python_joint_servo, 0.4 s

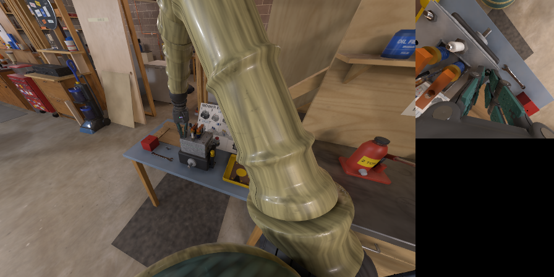R joints 145 -4 -9 103 13 -43 10, 746 -271 217, 1 0 -100, 42 91 1, 12. Torso joints 600. Base. Head -32 38. Camera 123 -47 681, 67 -42 -62, -53 -85 0
arm.servo_j([2.530, -0.077, -0.165, 1.798, 0.235, -0.752, 0.170])
arm.gripper.move(0.012)
torso.move(0.600)
base.move(0.000, 0.000, 0.000)
head.move(-0.560, 0.663)

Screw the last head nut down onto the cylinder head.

arm.servo_j([2.543, 0.040, -0.039, 1.796, -0.016, -0.741, -0.268])
arm.gripper.move(0.027)
head.move(-0.557, 0.662)
